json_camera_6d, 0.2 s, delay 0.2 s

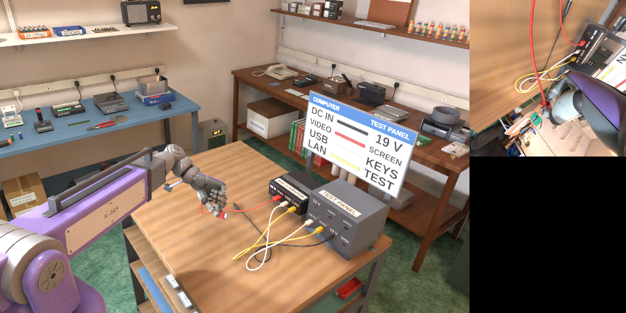R -50 174 1045, 37 72 -59, 74 16 65, 0, tips 14 41 122, 17 60 122, 6 33 71, -8 29 65, -17 31 56. Base. Camera 825, 2 -86 -50
{"arm": {"position": [-0.050, 0.174, 1.045], "rotation": [-0.564, 0.677, 0.473, 0.739, 0.158, 0.655], "gripper": 0.000, "thumb": [0.014, 0.041, 0.122], "index": [0.017, 0.060, 0.122], "middle": [0.006, 0.033, 0.071], "ring": [-0.008, 0.029, 0.065], "little": [-0.017, 0.031, 0.056]}, "base": [0.000, 0.000, 0.000]}

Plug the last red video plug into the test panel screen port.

{"arm": {"position": [0.020, 0.171, 1.018], "rotation": [-0.629, 0.777, 0.028, 0.488, 0.366, 0.792], "gripper": 0.000, "thumb": [0.019, 0.069, 0.107], "index": [0.021, 0.033, 0.111], "middle": [0.006, 0.033, 0.071], "ring": [-0.008, 0.029, 0.063], "little": [-0.017, 0.031, 0.057]}, "base": [0.000, 0.000, 0.000]}
